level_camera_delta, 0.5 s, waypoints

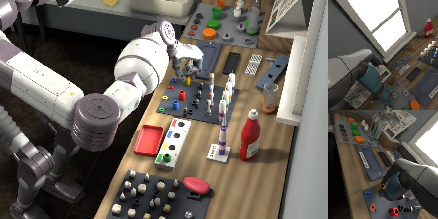R 62 1233 1487, 0 100 0, 92 1 39, 5, tips 21 40 153, 24 76 154, 9 55 86. L 239 951 1745, 0 100 0, -83 0 55, 119, tips 21 13 152, 30 -130 154, 6 -130 154. Camera 1269, -1 68 73, 100 2 0

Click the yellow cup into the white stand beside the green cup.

R500484497500500500495t502515495i502484495m500500494 L500500500
